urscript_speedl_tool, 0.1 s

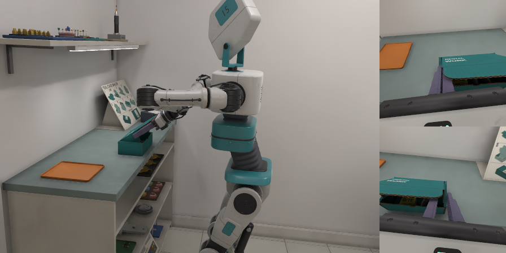R -194 437 1799, -80 59 9, 15 5 99, 24. L -237 446 1613, -81 58 10, 8 -6 100, 2. Base. Camera 547, 1 24 97, 100 -4 0

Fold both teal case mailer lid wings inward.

speedl(in_tool([0.009, 0.211, 0.011, -0.46, -0.93, -0.63]), a=5) # right
rq_move(208) # right
speedl(in_tool([0.000, 0.000, 0.000, 0.00, 0.00, 0.00]), a=5) # left
rq_move(254) # left
set_base([0.000, 0.000, 0.00])
